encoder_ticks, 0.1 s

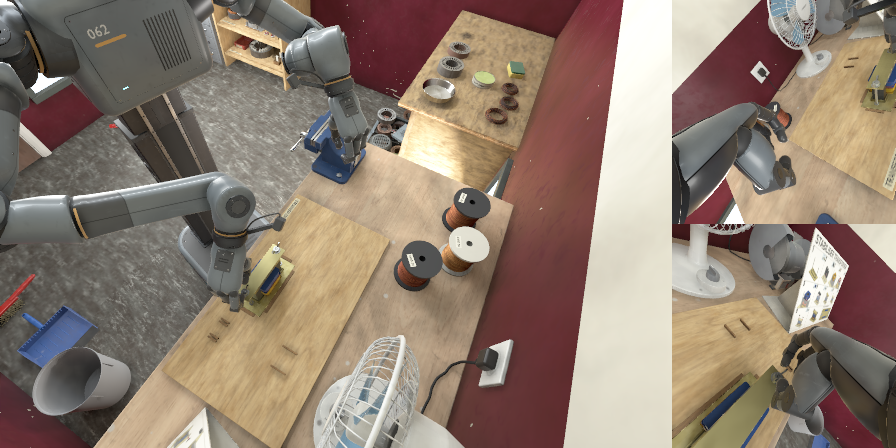R joints 60 49 -80 109 42 -101 134, 559 -165 115, 1 0 -100, 51 -86 0, 9, tips 19 29 107, 26 64 109, 6 44 75, -13 40 67. L joints 12 50 -16 135 39 -85 32, 506 207 230, 0 0 -100, -97 26 0, 9, tips 17 -28 108, 26 -65 109, 6 -43 74, -13 -40 67. Torso joints 788. Camera 840 -206 790, -32 40 -86, 72 69 5
2731,2609,1136,3287,2524,898,3570,9,19,29,107,26,64,109,6,44,75,-13,40,67,2187,2620,1868,3583,2495,1086,2417,9,17,-28,108,26,-65,109,6,-43,74,-13,-40,67,788

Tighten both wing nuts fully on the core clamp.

2759,2657,1115,3347,2507,951,3491,8,17,30,107,25,63,109,6,44,75,-13,40,66,2189,2621,1869,3584,2497,1083,2418,9,17,-28,108,25,-64,109,6,-43,74,-13,-40,66,787
